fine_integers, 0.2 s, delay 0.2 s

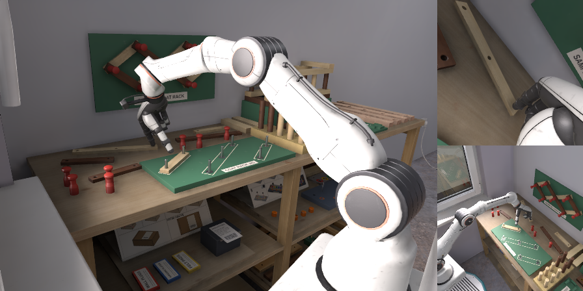R 824 -160 41, -24 -25 -94, 94 -30 -16, 96, tips 22 -13 176, 22 146 177, 9 62 105, -14 57 93, -30 55 85. Base. Camera -38 579 444, 59 -74 -34, -77 -63 3
82419,-16034,4078,24307,18225,-5320,9606,2158,-1345,17576,2166,14571,17708,921,6211,10485,-1392,5670,9334,-2990,5534,8455,0,0,0

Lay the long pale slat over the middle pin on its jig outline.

78344,-16134,4008,25828,16558,-5572,9665,2144,-1294,17611,2246,14966,17587,922,6203,10441,-1397,5624,9273,-3012,5542,8376,-1,0,0
